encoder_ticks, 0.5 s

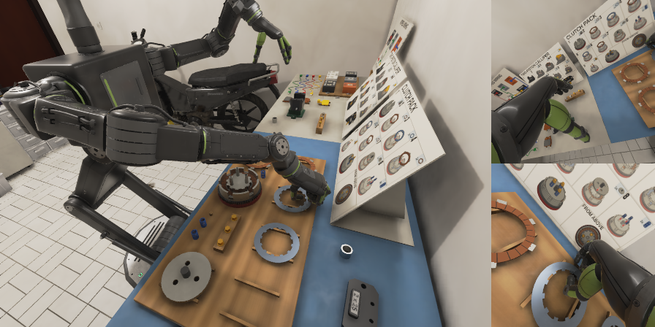R joints 90 17 -117 63 -110 39 -125, 665 -90 17, 1 -1 -100, 99 16 1, 16, tips 17 25 107, 17 69 107, 6 43 74, -10 40 66, -21 39 60. L joints 91 59 -56 106 73 -97 41, 495 293 317, 0 0 -100, -100 0 0, 96, tips 15 12 123, 21 -106 124, 4 -106 125, -13 -107 122, -28 -104 102. Torso joints 376. Base. Camera 624 -566 505, -23 77 -60, 97 24 -7
3075,2237,715,2762,791,2487,631,16,17,25,107,17,69,107,6,43,74,-10,40,66,-21,39,60,3087,2715,1411,3249,2884,944,2509,96,15,12,123,21,-106,124,4,-106,125,-13,-107,122,-28,-104,102,376,0,0,2048

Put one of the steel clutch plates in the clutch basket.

3074,2237,715,2762,791,2487,632,7,17,30,107,18,59,108,7,43,74,-10,41,66,-22,39,59,3087,2714,1411,3249,2884,944,2509,96,15,12,123,21,-106,124,4,-106,125,-13,-107,122,-28,-104,102,376,0,0,2048
